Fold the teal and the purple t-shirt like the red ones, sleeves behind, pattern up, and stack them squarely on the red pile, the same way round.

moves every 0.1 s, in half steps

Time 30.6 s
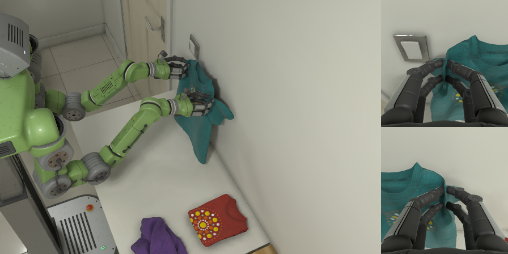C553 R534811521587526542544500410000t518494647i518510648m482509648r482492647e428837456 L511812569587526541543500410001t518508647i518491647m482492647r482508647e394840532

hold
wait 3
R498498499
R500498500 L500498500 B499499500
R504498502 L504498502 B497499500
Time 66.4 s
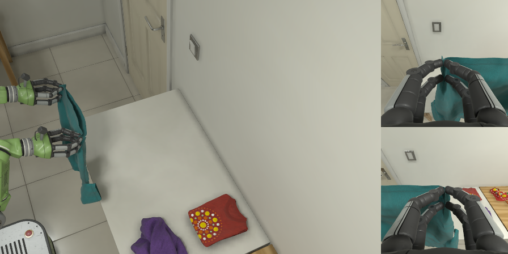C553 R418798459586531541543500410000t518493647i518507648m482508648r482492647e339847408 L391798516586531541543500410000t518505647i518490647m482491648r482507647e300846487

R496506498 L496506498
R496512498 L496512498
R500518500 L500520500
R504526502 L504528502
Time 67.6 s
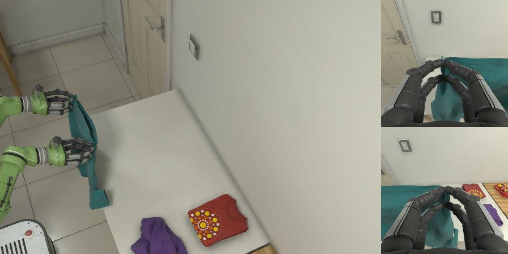C553 R425816463585533541543500410000t518493647i518507648m482508648r482492647e335853402 L398816519585533541544500410000t518505647i518490647m482491648r482507647e293853487

R530528516 L530528516497500505500
R532528517498500504500 L533528515497500505500
R533526515497500505500 L533526515497500505500
R533524515497500505500 L532524517497500505500
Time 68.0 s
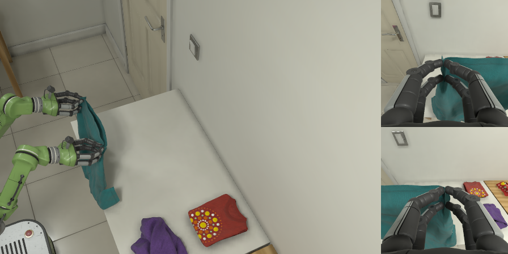C553 R433822466584537540543500410000t518493647i518507648m482508648r482492647e338853405 L406823523583537541544500410000t518505647i518490647m482491648r482507647e298853488

R533526515497498505500 L534526518497500505500
R533528515497500505500 L533526515497500505500
R533526515497500505500 L531526514497500505500
R530526516497500505500 L531526514
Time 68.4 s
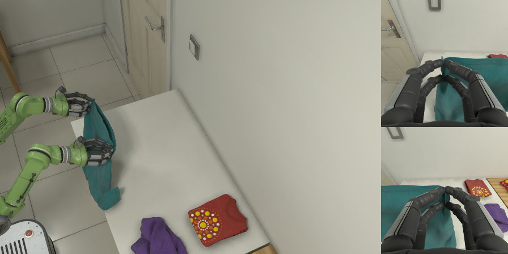C553 R440829470582541539543500410000t518493647i518507648m482508648r482492647e343853408 L413829526582541540544500410000t518505647i518490647m482491648r482507647e303852489

R529528513498500504500 L531528514498500504500
R529528513498500504500 L528526515497500505500
R531526514498500504500 L528526515
R530526516497500505500 L531526514497500503500
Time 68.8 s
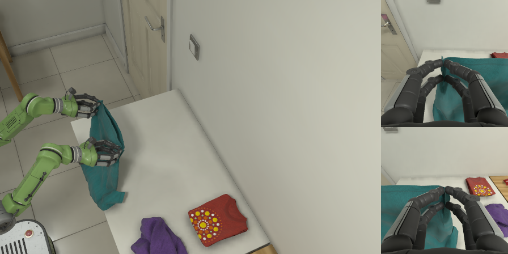C553 R447835473581545538543500410000t518493647i518507648m482508648r482492647e347852410 L420835530581544539544500410000t518505647i518490647m482491648r482507647e308852491

R528526515 L531526514497500505500
R529524513498500504500 L531524514497502505500
R531526514497500505500 L529526513498502504500
R531524514497500505500 L528526515498500504500
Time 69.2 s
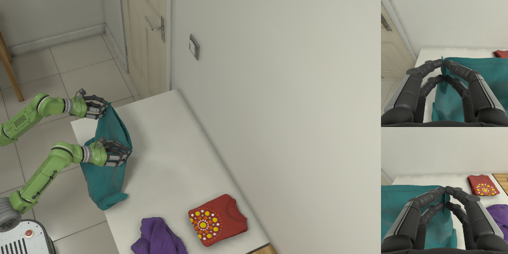C553 R454841477579548538543500410000t518493647i518507648m482508648r482492647e351851413 L427841533579548538543500410000t518505647i518490647m482491648r482507647e313851493

R531526514498500504500 L530526516498500504500
R531526514498500504500 L530526516497500505500
R531526514498500504500 L531526514497500505500
R528524515497500505500 L531524514498500504500
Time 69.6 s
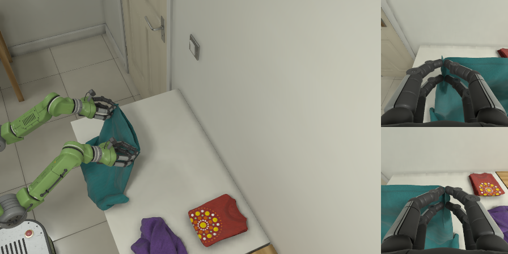C553 R461847480577552537543500410000t518493647i518507648m482508648r482492647e356850416 L434847536577552537543500410000t518505647i518490647m482491648r482507647e318849495

R530524516497500505500 L531526514498500504500
R531524514498500504500 L531524514497500505500
R531526514498500504500 L530524516497500505500
R529522513498500504500 L526522514497500503500
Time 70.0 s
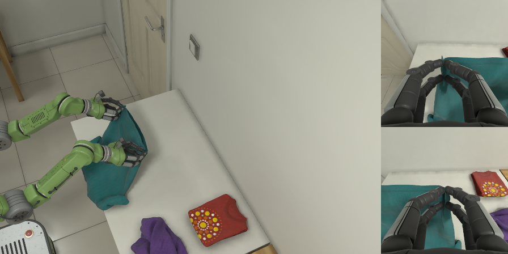C553 R468853483576555536543500410000t518493647i518507648m482508648r482492647e361848419 L441853540575555536543500410000t518505647i518490647m482491648r482507647e324847497

R525518512498500504500 L524518511497500503500
R520514509498500504500 L520514509
R515510507 L515510507499500502500
R507506503499498502500 L509508504
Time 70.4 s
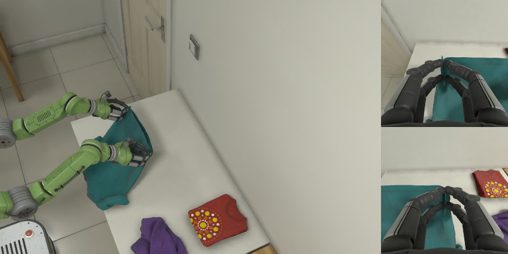C553 R473856485574557535543500410000t518493647i518507648m482508648r482492647e365846422 L445856542574557535543500410000t518505647i518490647m482491648r482507647e328845498

R504504502 L504504502
L502498501
hold
L498498499
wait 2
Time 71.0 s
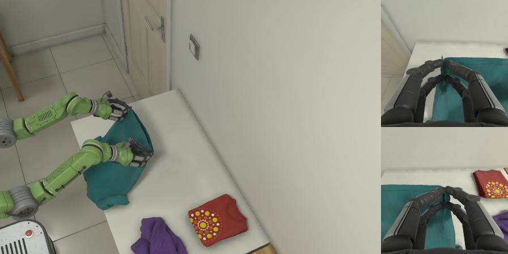C553 R473857485574557536544500410000t518493647i518507648m482508648r482492647e366845422 L446857542574557535543500410000t518505647i518490647m482491648r482507647e329845499

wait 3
L496498498
R496498498 L495498497 B501500500
R493498497 L495498497 B502500500
R491498496 L493498497 B503500500
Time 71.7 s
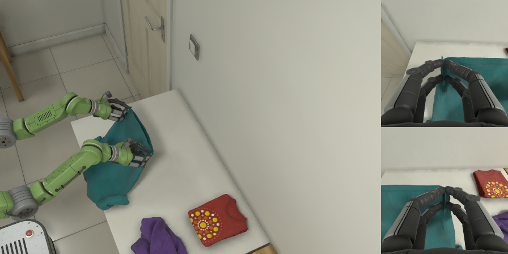C553 R473857485574557536544500410000t518493647i518507648m482508648r482492647e366845422 L446857542574557535543500410000t518505647i518490647m482491648r482507647e329845499

R491498496 L491498496 B504500500
R489498495 L489498495 B506500500
R487498494 L487498494 B507500500
R487500494 L485500493 B507500500
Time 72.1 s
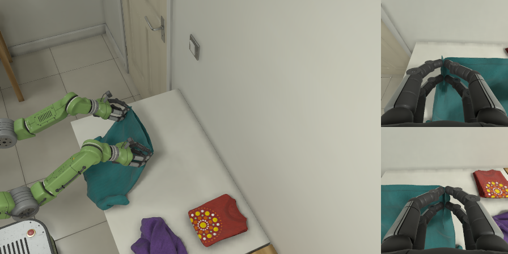C553 R473857485574557536544500410000t518493647i518507648m482508648r482492647e366846422 L446857542574557535543500410000t518505647i518490647m482491648r482507647e329846499

R485500493 L484500492 B507500500
R480498491 L483498490 B509500500
R478496490 L481498489 B510500500
R480498491 L480496491 B511500500
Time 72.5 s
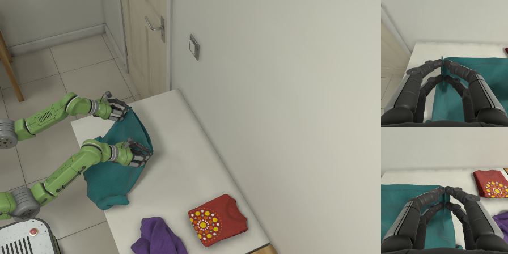C553 R473856485574557536544500410000t518493647i518507648m482508648r482492647e367848422 L446856542574557535543500410000t518505647i518490647m482491648r482507647e330848499

R481500489 L478500490 B511500501
R477500487 L478498490 B512500501
R475500488 L475500488 B513500500
R473498487500502500500 L473498487 B514500500
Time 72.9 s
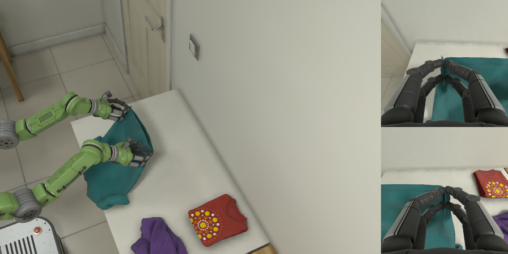C553 R473857486574557536544500410000t518493647i518507648m482508648r482492647e368850422 L446857542574557535543500410000t518505647i518490647m482491648r482507647e330849500

R474498486 L473500487 B514500500
R474498486 L473498487 B514500500
R471498487 L472498485 B515500500
R469498486 L470500484 B516500500
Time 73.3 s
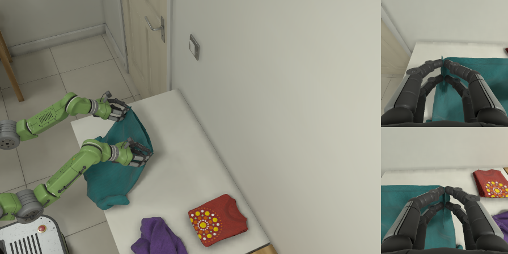C553 R473857485574557535543500410000t518493647i518507648m482508648r482492647e369852422 L445856542574557536543500410000t518505647i518490647m482491648r482507647e330851501

R469500486 L470498484 B516500500
R471500487 L471498487 B517500501
R469498486 L469498486 B517500501
R468498483 L467500485 B517500500
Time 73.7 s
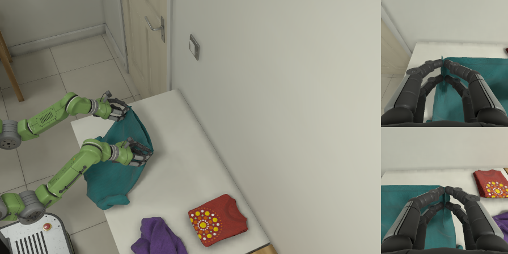C553 R473857486574557535543500410000t518493647i518507648m482508648r482492647e370853422 L446856542574557536544500410000t518505647i518490647m482491648r482507647e331853502

R468500483 L468500483 B517500500
R466498482 L466498482 B518500500
R466498482 L467498485 B518500500
R467498485 L467498485 B518500500
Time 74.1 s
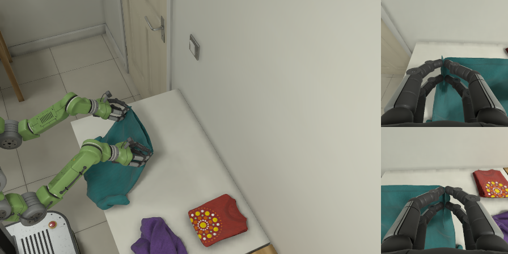C553 R473857485574557535543500410000t518493647i518507648m482508648r482492647e371855421 L446856542574557536544500410000t518505647i518490647m482491648r482507647e331854504

R467500485 L468500483 B518499501
R467500485 L468500483 B518499501
R468500483 L468498483 B518500500
R468498483 L467498485 B517500500
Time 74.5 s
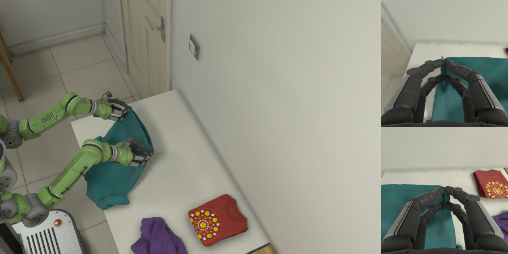C553 R473857486574557535543500410000t518493647i518507648m482508648r482492647e373856421 L446856542574557536544500410000t518505647i518490647m482491648r482507647e332855505

R467498485 L467500485 B517500500
R467498485 L467498485 B517500500
R470498484 L470498484 B517500500
R469500486 L471500487 B516500501
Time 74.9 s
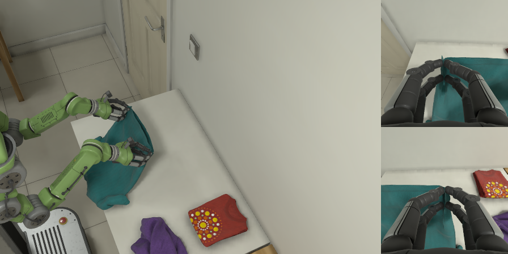C553 R473856486574557535543500410000t518493647i518507648m482508648r482492647e374856419 L446857542574557536544500410000t518505647i518490647m482491648r482507647e332856507

R471500487 L471500487 B516500501
R472498485 L471498487 B515500500
R474498486 L472498485 B514500500
R473500487 L474498486 B514500500
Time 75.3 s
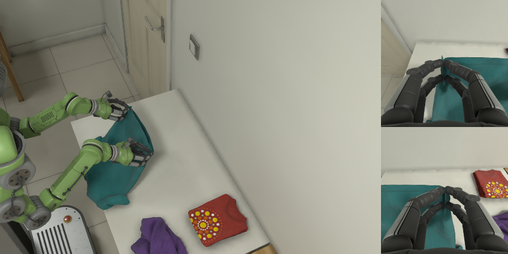C553 R473857486574557536543500410000t518493647i518507648m482508648r482492647e375856418 L446856542574557536544500410000t518505647i518490647m482491648r482507647e331856508

R473498487 L475498488 B514500500
R475500488 L476500489 B513500500
R479500488 L478500490 B512500500
R479500488 L478500490 B511500500
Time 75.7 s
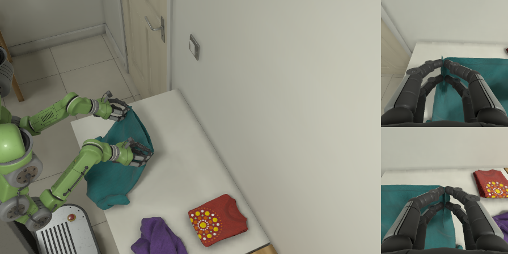C553 R473857486574557536543500410000t518493647i518507648m482508648r482492647e376856417 L446857543574557536544500410000t518505647i518490647m482491648r482507647e331855510

R480498491 L481498489 B510500500
R480498491 L481498489 B509500501
R482496492 L482498492 B509500501
R484498492 L484500492 B508500500
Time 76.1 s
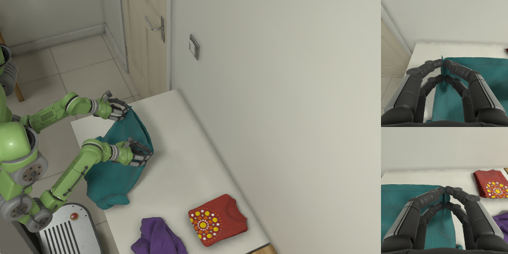C553 R473856486574557536544500410000t518493647i518507648m482508648r482492647e377855416 L446857543574557536544500410000t518505647i518490647m482491648r482507647e331855511

R487500494 L487500494 B507500500
R489500495 L489498495 B506500500
R489500495 L489498495 B505500500
R491498496 L491498496 B504500500
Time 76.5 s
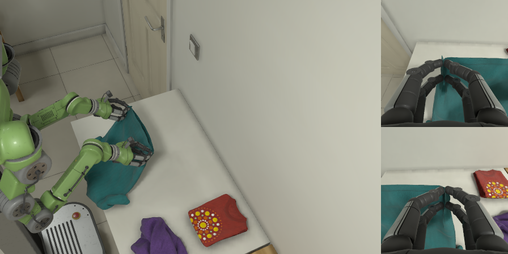C553 R473857486574557536544500410000t518493647i518507648m482508648r482492647e378855415 L446857543574557536544500410000t518505647i518490647m482491648r482507647e331854512

R493498497 L493498497 B503500500
L495498497
hold
hold
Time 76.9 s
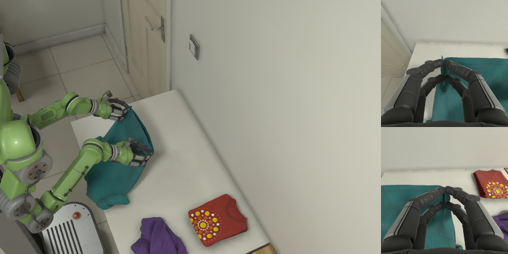C553 R473857486574557536544500410000t518493647i518507648m482508648r482492647e378855415 L446856543574557536544500410000t518505647i518490647m482491648r482507647e331854513

hold
R500500500 L500500500
R504504502499500502500 L504504502499500502500
R511508505498500504500 L511508505498500504500
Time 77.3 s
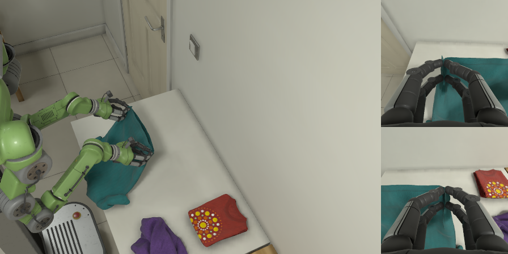C553 R474857486573558535544500410000t518493647i518507648m482508648r482492647e379855415 L446857543573558536544500410000t518505647i518490647m482491648r482507647e331854513

R516512508497500505500 L516512508497500505500
R520518509497500505500 L520518509497500507500
R524522511497500507500 L525522512497500507500
R527526513496500509500 L529526513496500509500
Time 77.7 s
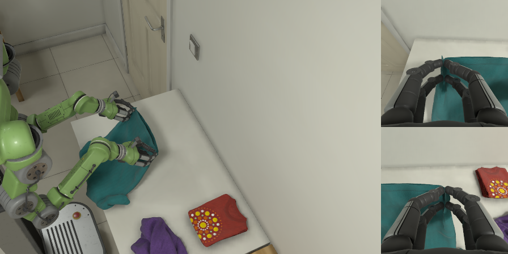C553 R478861489570562534544500410000t518493647i518507648m482508648r482492647e383856420 L451861545570562534544500410000t518505647i518490647m482491648r482507647e337855513

R532526512495500511500 L529528513495500511500
R532528512495500511500 L531528514495500511500
R531530514495500511500 L531528514495500511500
R529530513495500511500 L529530513495502511500
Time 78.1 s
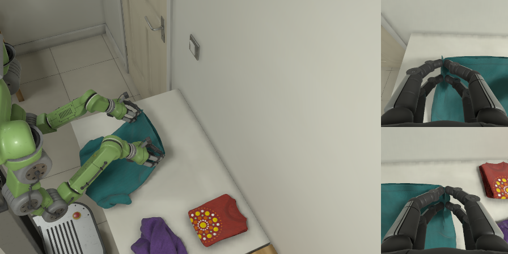C553 R485868492565569531544500410000t518493647i518507648m482508648r482492647e390856426 L458868548565569532544500410000t518505647i518490647m482491648r482507647e347855515

R529530513495500511500 L529530513495502511500
R529528513495500511500 L529530513495500511500
R529530513495500511500 L529528513495500511500
R529530513495500511500 L529530513495500511500
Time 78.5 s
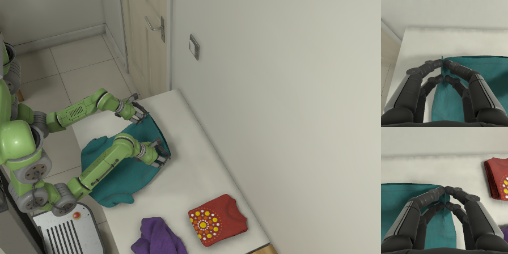C553 R492875495559576529544500410000t518493647i518507648m482508648r482492647e397856432 L465875551559576529543500410000t518505647i518490647m482491648r482507647e356855517

R526530514495500511500 L528530515493500510500
R526530514495500511500 L528530515493500510500
R527530513495500511500 L527530513495500511500
R527530513494500513500 L527530513494500513500
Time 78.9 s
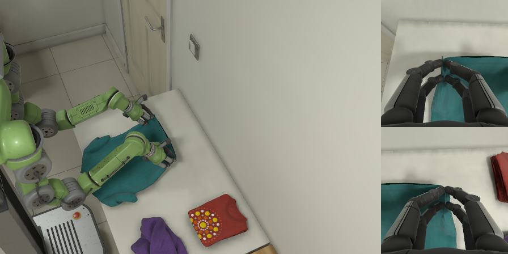C553 R498882498552581525543500410000t518493647i518507648m482508648r482492647e405854437 L471882554552581525543500410000t518505647i518490647m482491648r482507647e365853519

R527530513494500513500 L527530513494500513500
R529530513494500513500 L526530514494500513500
R527532513494500513500 L526532514494500513500
R527532513495500511500 L527532513494500513500
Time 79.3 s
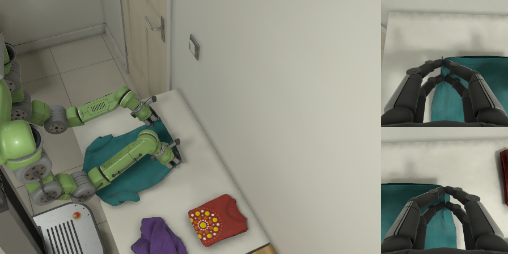C553 R504890500544587522543500410000t518493647i518507648m482508648r482492647e413851443 L477890557544587521543500410000t518505647i518490647m482491648r482507647e375851523

R527532513493500510500 L525532512495500511500
R524530511493500510500 L524530511495500511500
R521526512495500511500 L522528510495500511500
R516522509496500509500 L518522508496500509500
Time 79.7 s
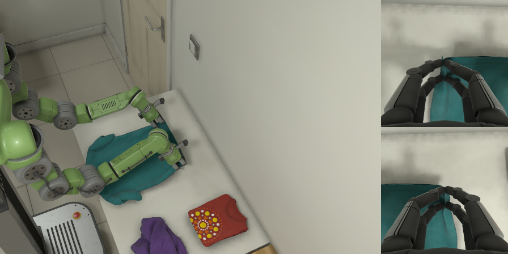C553 R509896503537591518543500410000t518493647i518507648m482508648r482492647e422848448 L482896559536591518543500410000t518505647i518490647m482491648r482507647e384847526

R513518506497500507500 L512518508495500506500
R507512503497500505500 L506510505
R504504502 L504504502499500502500
R500500500 L500500500
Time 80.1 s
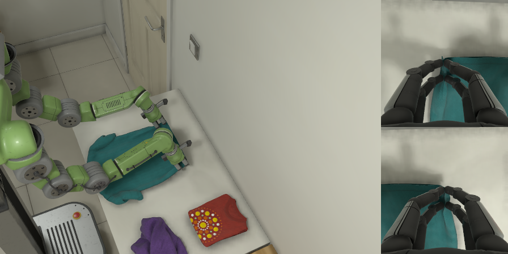C553 R511899504534593516543500410000t518493647i518507648m482508648r482492647e426846450 L484899561534593516543500410000t518505647i518490647m482491648r482507647e388845527

hold
hold
hold
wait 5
R495498497 L495498496 B502500500
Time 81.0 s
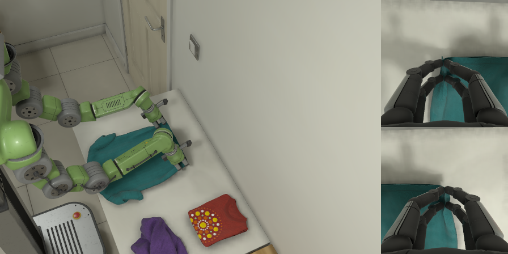C553 R511899504534593516543500410000t518493647i518507648m482508648r482492647e426846450 L484899560534593516543500410000t518505647i518490647m482491648r482507647e389845527

R491498496 L492498494 B504500500
R489500495 L487500494 B506500500
R485500493 L485500493 B508500500
R480500491 L482500492 B510501500
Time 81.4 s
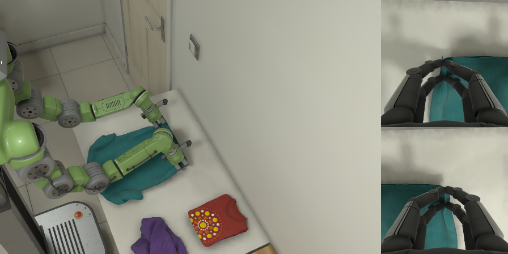C553 R511899504534593516543500410000t518493647i518507648m482508648r482492647e426847450 L484899560534593516543500410000t518505647i518490647m482491648r482507647e389846528

R479500488 L479500488 B511501500
R477498487 L475500488 B513500500
R473496487 L473498487 B514500500
R472500485 L472498485 B515501500
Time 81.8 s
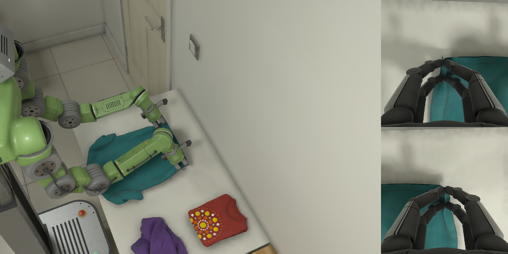C553 R511899504534593516543500410000t518493647i518507648m482508648r482492647e426849450 L484899560534593516543500410000t518505647i518490647m482491648r482507647e389848528

R472500485 L472498485 B516501499
R469498486 L469498486 B517500499
R469500486 L469500486 B516500500
R472500485 L470500484 B516501500
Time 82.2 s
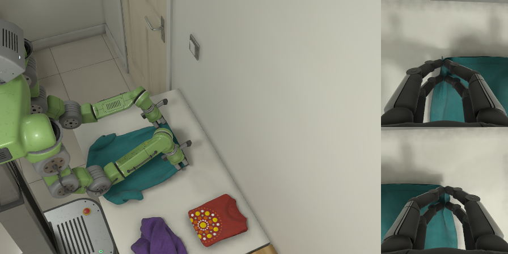C553 R511899504534593516543500410000t518493647i518507648m482508648r482492647e427851450 L484899561534593516543500410000t518505647i518490647m482491648r482507647e389851529

R472498485 L472498485 B515501500
R472498485 L474498486 B515500500
R475500486 L475500486 B513500500
R479498488 L477498487 B512501500
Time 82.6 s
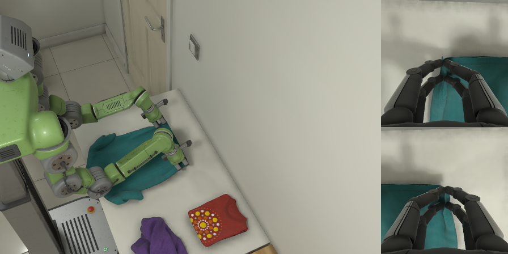C553 R511899504534593516543500410000t518493647i518507648m482508648r482492647e427853449 L484899560534593516543500410000t518505647i518490647m482491648r482507647e389852530

R481498489 L480500491 B510501500
R482498492 L484498492 B509500500
R487500494 L487500494 B507500500
R491500496 L491498496 B504500500
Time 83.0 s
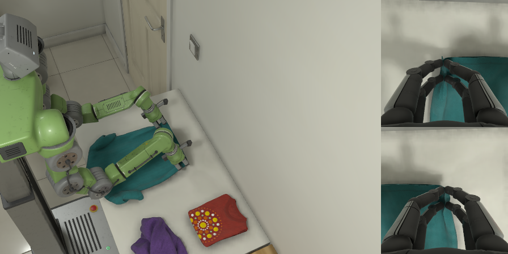C553 R511899504534593516543500410000t518493647i518507648m482508648r482492647e428854449 L484899561534593516543500410000t518505647i518490647m482491648r482507647e389853531

hold
L496498498
hold
hold
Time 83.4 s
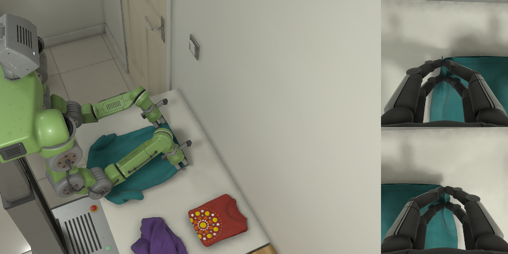C553 R511899504534593516543500410000t518493647i518507648m482508648r482492647e428854449 L484899560534593516543500410000t518505647i518490647m482491648r482507647e389853531

hold
hold
hold
R500500500499500502500 L500500500499500502500
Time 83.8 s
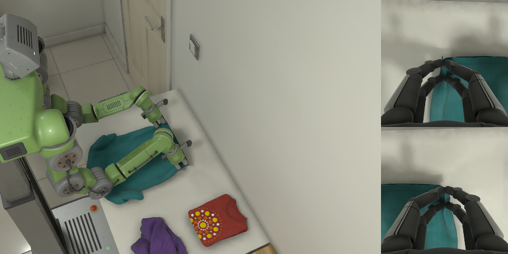C553 R511899504534593516543500410000t518493647i518507648m482508648r482492647e428854449 L484899561534593516543500410000t518505647i518490647m482491648r482507647e389853531

R502502501498500504500 L502500501498500504500
R507504503497500507500 L507504503497500507500
R513508506495500511500 L513510506495500511500
R516512508494500513500 L516514508494500513500
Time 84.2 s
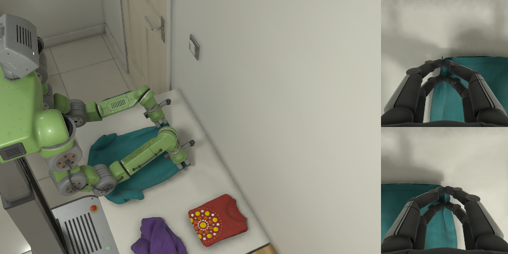C553 R513901505528595513543500410000t518493647i518507648m482508648r482492648e432853452 L486901561528595513543500410000t518505647i518490647m482491648r482507647e394852533

R516514508493500515500 L516514508493500515500
R516514508493500515500 L516512508493500515500
R516512508493500515500 L516512508493500515500
R516514508492500516500 L516514509492500516500
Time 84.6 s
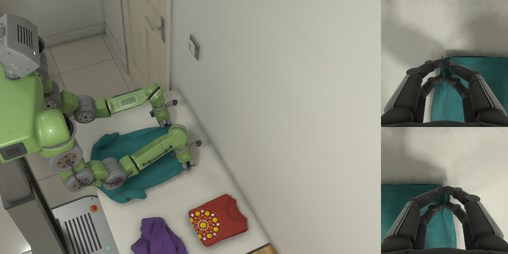C553 R517904507517598508543500410000t518493647i518507648m482508648r482492648e441849457 L490904563517598509543500410000t518505647i518490647m482491648r482507647e403848536

R516514508492500516500 L516514509491500516500
R516514508492500516500 L516516508491500514500
R515516507493500515500 L515516507493500515500
R513514506494500513500 L513514506493500515500
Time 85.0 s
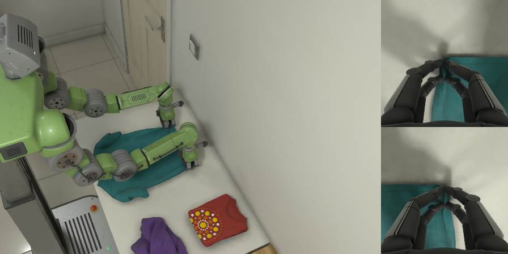C553 R520908508506600503543500410000t518493647i518507648m482508648r482492648e451843463 L493908565506600503543500410000t518505647i518490647m482491648r482507647e414842540

R509510504495500511500 L509510504494500513500
R505506503496500509500 L505506503497500507500
R502504501 L502502501498500504500
L500502500i500544469
